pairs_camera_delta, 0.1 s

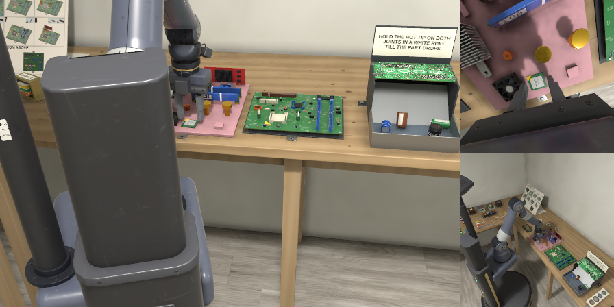R -101 -100 1301, 3 83 55, 96 12 -24, 41. Base. Camera 1469, -3 -83 -55

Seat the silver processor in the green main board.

position x=-1 y=+8 z=+4 rotation rx=+0.1 ry=+0.0 rz=+0.0 | base forward=+0 left=+0 turn_left=+0.0
